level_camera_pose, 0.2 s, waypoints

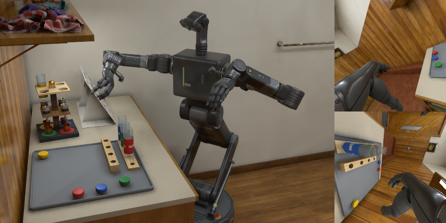R -333 574 1610, -67 55 -50, 60 1 -80, 62, tips 15 8 125, 24 85 126, 6 85 126, -10 40 66, -21 39 59. L 200 529 1352, -25 87 -43, 44 50 75, 96, tips 15 12 123, 21 -106 124, 4 -106 125, -13 -107 122, -28 -104 102. Base. Camera 1665, 1 38 93, 100 -1 0
R417643652433555450560501420062t500500500i500500500m500500500r500500500l500500500 L550632588475587457544550575096t500500500i500500500m500500500r500500500l500500500 B500500500

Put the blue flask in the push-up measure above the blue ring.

R446659647458555428586500450062t500499500i500501500m500501500 L550632588475587457544549575096
